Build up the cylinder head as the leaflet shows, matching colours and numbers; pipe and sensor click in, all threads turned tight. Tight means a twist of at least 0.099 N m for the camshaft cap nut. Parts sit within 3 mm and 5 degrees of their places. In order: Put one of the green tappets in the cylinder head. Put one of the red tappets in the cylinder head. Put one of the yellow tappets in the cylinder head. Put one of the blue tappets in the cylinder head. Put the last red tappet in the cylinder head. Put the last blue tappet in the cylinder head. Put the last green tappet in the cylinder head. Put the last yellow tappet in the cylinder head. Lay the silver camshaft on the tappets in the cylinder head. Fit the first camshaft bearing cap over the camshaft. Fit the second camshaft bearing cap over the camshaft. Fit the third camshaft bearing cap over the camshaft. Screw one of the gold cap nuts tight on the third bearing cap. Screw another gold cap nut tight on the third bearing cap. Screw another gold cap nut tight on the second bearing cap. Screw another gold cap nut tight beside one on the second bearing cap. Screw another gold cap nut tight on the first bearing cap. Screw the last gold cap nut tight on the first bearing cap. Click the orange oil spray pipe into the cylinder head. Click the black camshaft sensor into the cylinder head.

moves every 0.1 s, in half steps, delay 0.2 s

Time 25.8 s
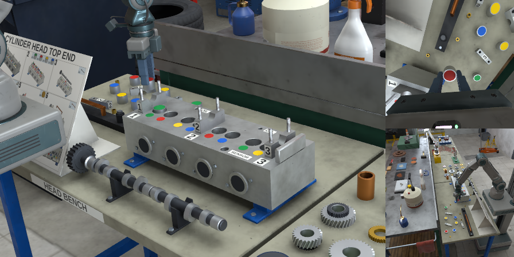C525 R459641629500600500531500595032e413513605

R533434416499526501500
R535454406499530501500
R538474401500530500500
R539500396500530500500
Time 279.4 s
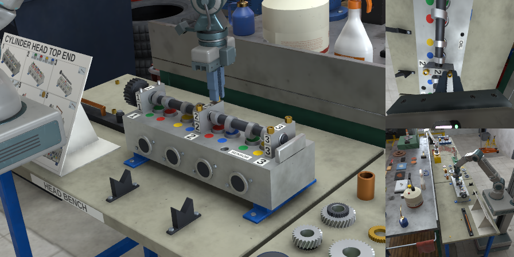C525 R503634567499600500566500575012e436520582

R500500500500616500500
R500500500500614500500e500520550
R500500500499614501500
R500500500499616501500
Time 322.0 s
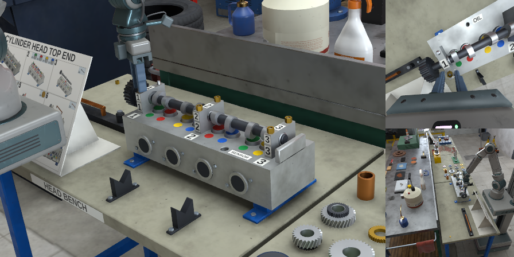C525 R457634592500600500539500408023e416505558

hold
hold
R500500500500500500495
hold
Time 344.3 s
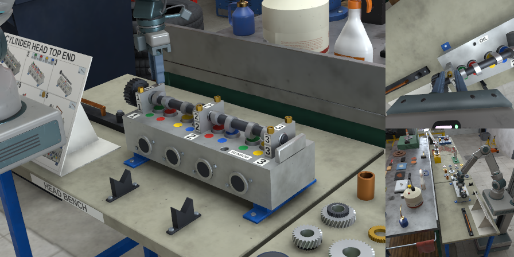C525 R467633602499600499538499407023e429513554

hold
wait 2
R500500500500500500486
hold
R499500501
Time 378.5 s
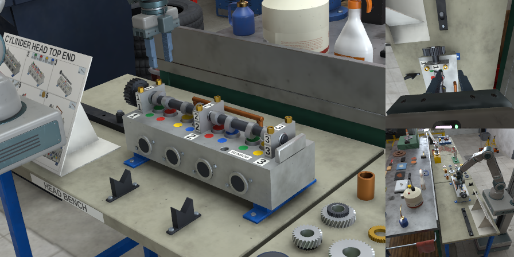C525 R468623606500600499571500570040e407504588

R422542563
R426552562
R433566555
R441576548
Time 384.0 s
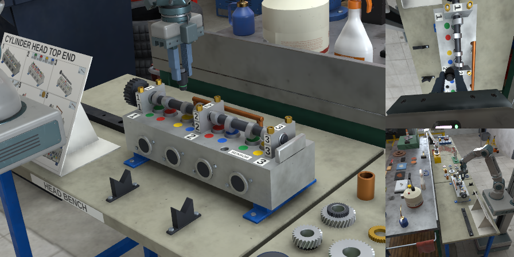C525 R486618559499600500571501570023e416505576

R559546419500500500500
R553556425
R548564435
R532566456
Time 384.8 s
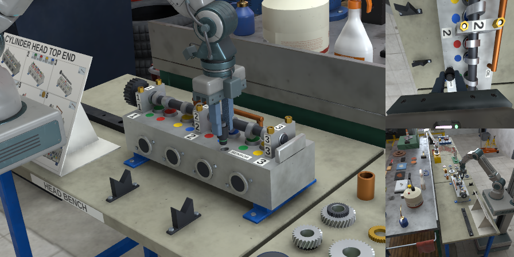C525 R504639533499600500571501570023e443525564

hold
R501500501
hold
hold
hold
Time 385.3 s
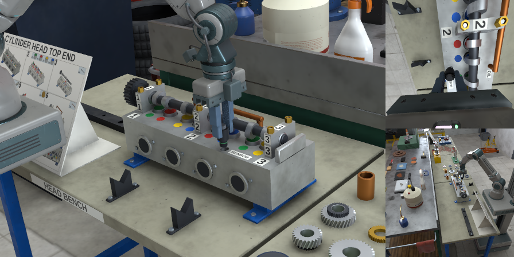C525 R504640533499600500571501570023e443525564

hold
R500502500
R501506499
R501512499500500497500
R500516500
R499520501500500500500
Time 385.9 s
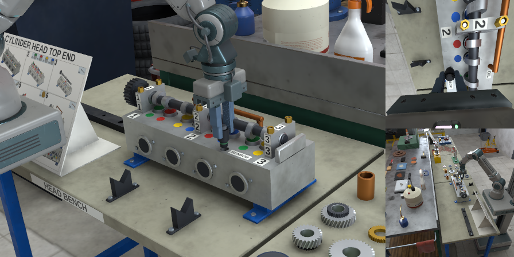C525 R504640533499600500571501570023e444526564

R500522500
R500518500
hold
hold
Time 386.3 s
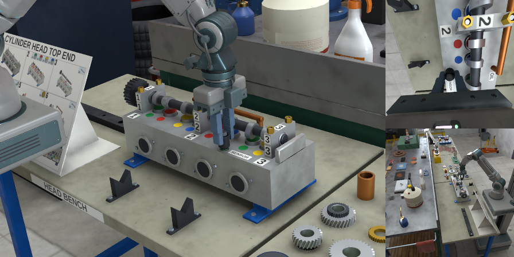C525 R504644533500600499571501570023e445527563

R500506500
R500512500
R500520500
R500526500
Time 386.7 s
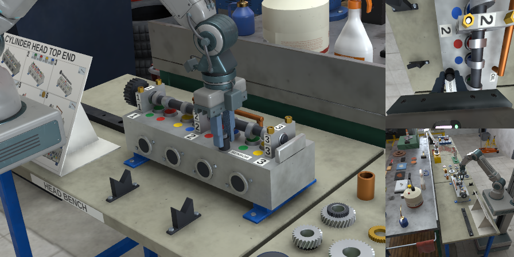C525 R504645533500600500571500570023e446528563

hold
hold
R500516500
R500506500
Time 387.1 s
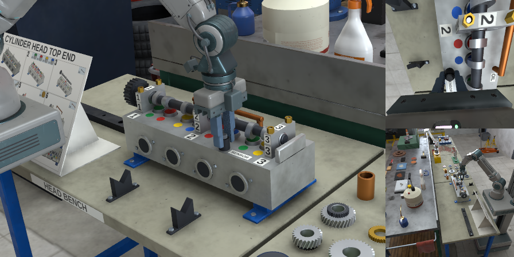C525 R504645533500600500571500570023e446528563

R500500500
R500496500
hold
hold
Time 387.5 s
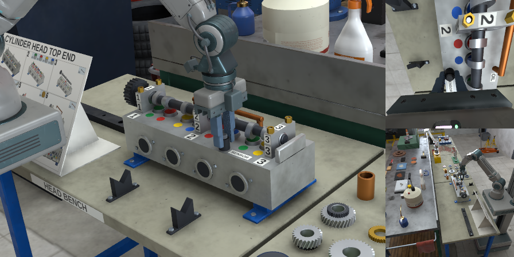C525 R504645533500600500571500570023e446528563

R500496500500500500517
hold
hold
hold
hold
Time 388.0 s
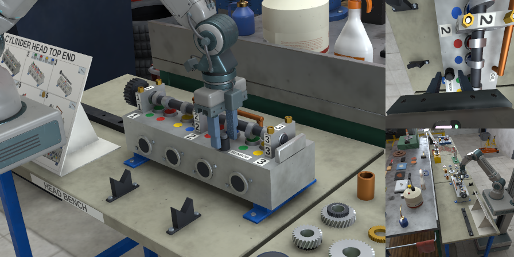C525 R504645533500600500571500570040e445528563

hold
R499474501
R499446501
R494426500
R486420497
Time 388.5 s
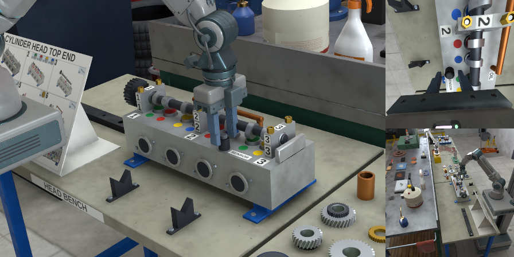C525 R504641533500600500571500570040e445527563

R469420494
R452426490
R434434488
R425444485
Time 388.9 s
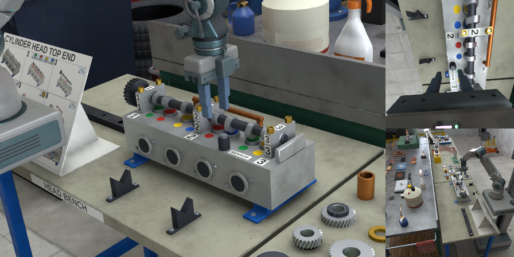C525 R500625532500600500571500570040e436518565

R432454487
R446464490
R469480494
hold
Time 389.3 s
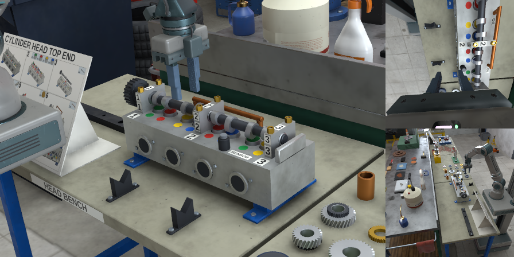C525 R486614530500600500571500570040e422508564

hold
R501502501
hold
hold
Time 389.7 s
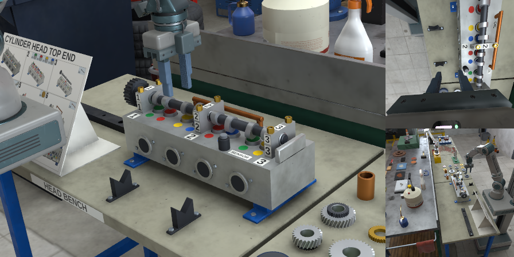C525 R483612529500600500571500570040e418505564

hold
hold
hold
hold
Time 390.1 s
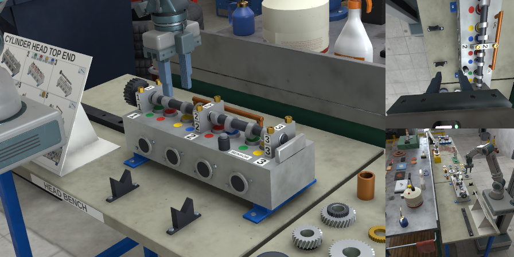C525 R483612530500600500571500570040e418505564

hold
hold
hold
hold
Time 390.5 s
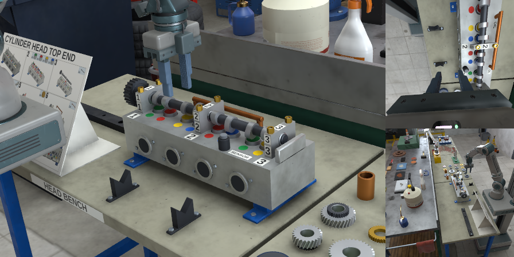C525 R483612530500600500571500570040e418505564

done
